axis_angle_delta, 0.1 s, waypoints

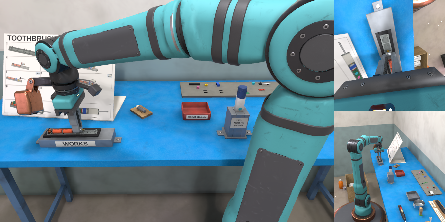R 308 447 59, 0 0 -100, -100 -2 0, 13. Camera -250 168 460, 85 1 -53, 1 -100 0

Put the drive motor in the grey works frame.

position: 0.0 0.0 -1.0; rotation: 0.93 -0.36 0.07 0.1; gripper: 0.0
